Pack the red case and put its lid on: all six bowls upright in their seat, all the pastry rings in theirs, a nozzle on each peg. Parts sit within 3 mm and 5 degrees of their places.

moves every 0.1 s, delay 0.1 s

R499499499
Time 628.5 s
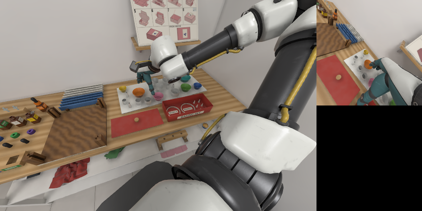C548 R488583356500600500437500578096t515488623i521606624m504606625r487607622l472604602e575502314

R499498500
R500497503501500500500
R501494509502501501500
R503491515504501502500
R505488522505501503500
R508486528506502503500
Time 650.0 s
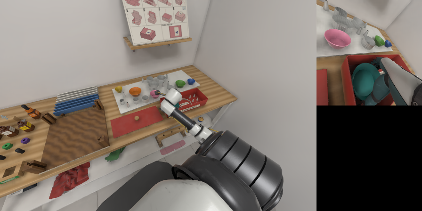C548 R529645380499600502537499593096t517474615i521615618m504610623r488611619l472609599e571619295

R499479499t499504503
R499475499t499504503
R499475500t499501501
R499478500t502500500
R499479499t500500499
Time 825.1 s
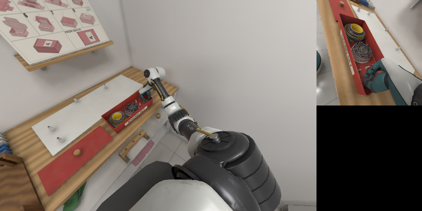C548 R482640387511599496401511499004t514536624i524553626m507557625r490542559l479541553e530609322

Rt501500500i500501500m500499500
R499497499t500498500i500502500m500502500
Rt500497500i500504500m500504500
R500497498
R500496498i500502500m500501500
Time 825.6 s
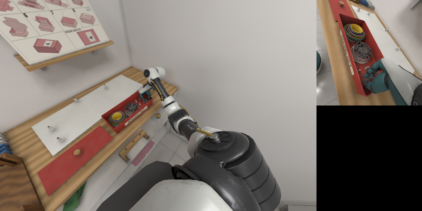C549 R482639388511599496401511499008t515534625i524555626m507559625r490542559l479541553e530609322

R500490498t500501500i500504500m500499500r500500502l500500502
R500484499r500500503l500499504
R500480499i500502500r500500504
R500479499l500500502
R500478499r500500502l500500502
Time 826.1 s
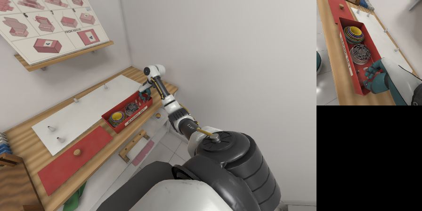C549 R482635387511599496401511499011t515534625i524560626m507559625r490542562l478540557e530608323

R500479499r500500502
R500486498
R500493498
Rr500499501l501499501
R500498499
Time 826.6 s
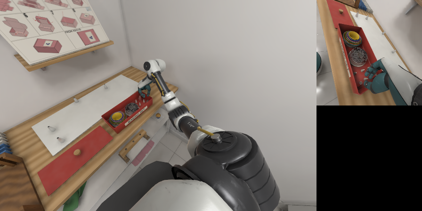C549 R482627387511599496401511499011t515534625i524560626m507559625r490541565l479540559e530606325

hold
Rr500499501 B500503502
B502513509
B503527518
B504540526
B505550532
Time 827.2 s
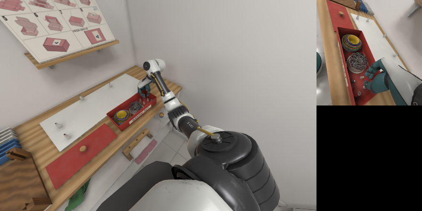C549 R481628386511599496401511499011t515534625i524560626m507559625r490540566l479539559e530606324

B506557537
B506560539
B505559539
B505554536
B504546531
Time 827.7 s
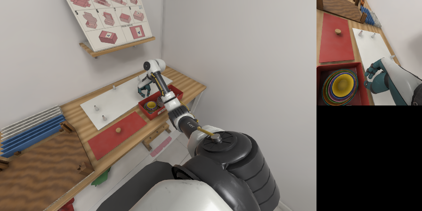C549 R482627387511599496401511499011t515534625i524560626m507559625r490540566l479539559e535606326

B504536524
B502523515
hold
hold
hold
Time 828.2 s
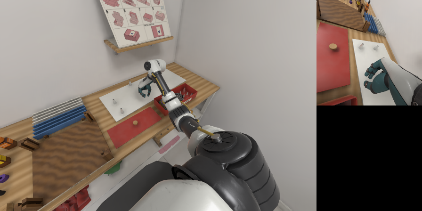C548 R483627388512599497401512499010t515534625i524560626m507559625r490540566l479539559e532606326

hold
hold
hold
hold
hold
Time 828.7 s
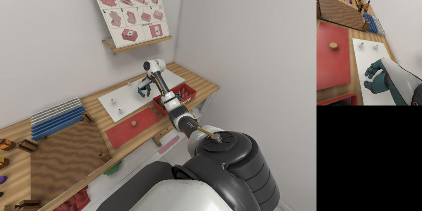C548 R482627387511599496401511499010t515534625i524560626m507559625r490540566l479539559e530606325

hold
hold
hold
R495496496t500495500i500505500m500506501
R489494493500500501500t500494500i500506500
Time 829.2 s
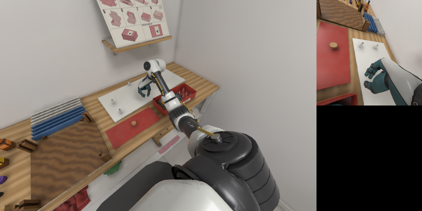C549 R482627387511599496401511499011t515534625i524560626m507559625r490540566l479539559e530606325

R482493489501500501500m500505500
R476494485501500502500
R468496481501501502500
R461497478501501503500
R455498475501501503500
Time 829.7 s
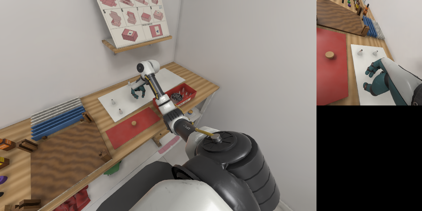C549 R470626381508600497400508500022t515528625i524566626m507565625r490540566l479539559e523608322

R453498474501500504500
R455500474501500504500
R459501477502501503500
R466504480501501502500
R473505484501500502500
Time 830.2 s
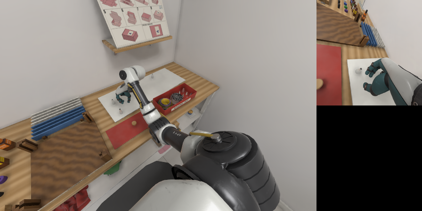C548 R448626370503600499400503501022t515528625i524566626m507565625r490540566l479539559e507612312

R480508488
R485509490501500501500
R490510493
R495510495
R497506497500500501500
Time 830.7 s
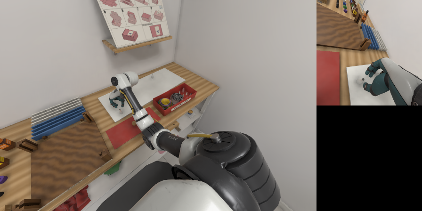C548 R440631365501600500400501501022t515528625i524566626m507565625r490540566l479539559e499614305

hold
hold
hold
R499502499
R498507499
R498513499
